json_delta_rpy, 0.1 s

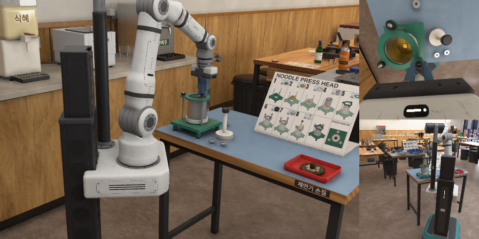R 346 302 199, -1 0 -100, 67 -74 0, 19. Base. Camera 49 -1415 656, 11 94 -32, 99 -11 3

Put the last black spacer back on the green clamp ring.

{"arm": {"position": {"x": -0.2, "y": 0.2, "z": -4.4}, "grip": 0.00}}
